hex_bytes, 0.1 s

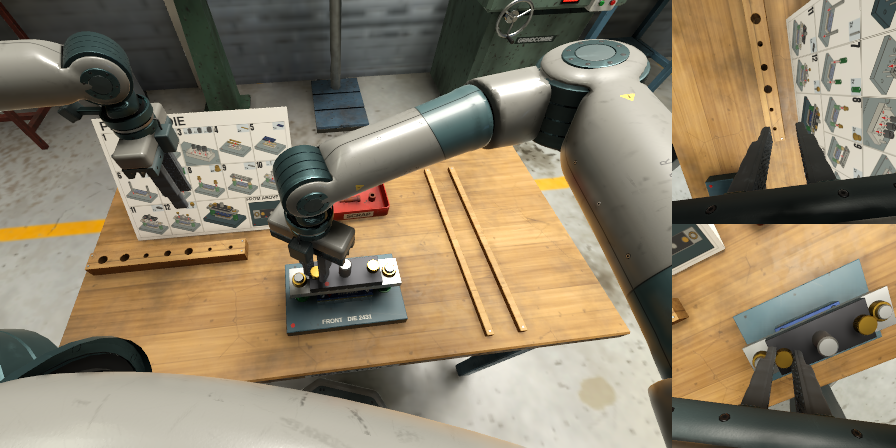R -37 546 254, 0 100 0, 90 0 -43, 22. L -311 481 394, 0 100 0, -12 0 99, 34. Base. Head 12 56. Camera 689, 0 83 56, 100 0 0

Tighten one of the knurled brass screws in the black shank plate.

8008008008007FBAABFFF800800800800800800BCB800800800800800
